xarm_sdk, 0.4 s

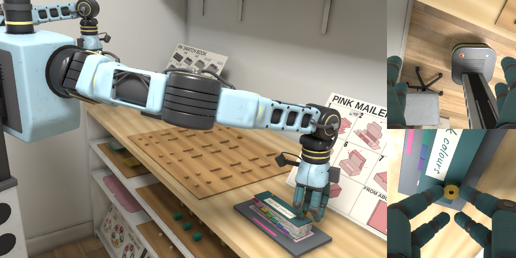R 334 -667 66, 0 -8 -100, 100 3 0, 16, tips 19 -16 131, 19 16 131, -19 11 129, -19 -10 129. L 416 222 237, 0 0 -100, 0 -100 0, 112, tips 19 66 131, 19 -66 131, -19 -66 131, -19 66 131. Base. Camera -401 -877 538, 74 56 -36, 62 -79 4
right.set_servo_cartesian([334.1, -666.8, 65.8, -179.9, 4.7, 91.9])
right.set_gripper_position(119)
right.move_thumb(18.6, -16.0, 130.7)
right.move_index(18.6, 15.8, 130.8)
right.move_middle(-18.6, 11.0, 128.8)
right.move_ring(-18.6, -9.8, 128.5)
left.set_servo_cartesian([415.7, 221.9, 237.0, -180.0, 0.1, 0.0])
left.set_gripper_position(850)
left.move_thumb(18.6, 66.1, 131.0)
left.move_index(18.6, -66.1, 131.0)
left.move_middle(-18.6, -66.1, 131.0)
left.move_ring(-18.6, 66.1, 131.0)
base.move(0.0, 0.0, 0.0)

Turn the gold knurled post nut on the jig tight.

right.set_servo_cartesian([332.2, -666.6, 65.8, -179.8, 4.6, 85.9])
right.set_gripper_position(5)
right.move_thumb(18.6, -5.8, 127.6)
right.move_index(18.6, 0.9, 125.6)
right.move_middle(-18.6, 2.6, 125.7)
right.move_ring(-18.6, -1.4, 125.3)
left.set_servo_cartesian([415.7, 221.9, 237.1, -180.0, 0.1, 0.0])
